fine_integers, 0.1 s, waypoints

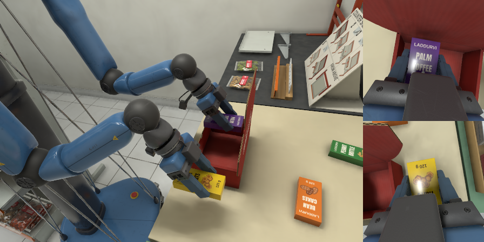R 534 -202 123, 57 -16 -81, -27 -96 0, 54. L 608 28 122, 59 -16 -79, -26 -96 0, 55. Camera 557 -510 573, -15 76 -63, 99 9 -12
53434,-20184,12339,28847,-3906,9398,5428,60762,2758,12228,28708,-3872,9839,5528

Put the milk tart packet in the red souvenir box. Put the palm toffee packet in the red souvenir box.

53494,-20125,12327,28822,-3965,9390,5102,60626,2290,12237,28692,-3798,9852,5201
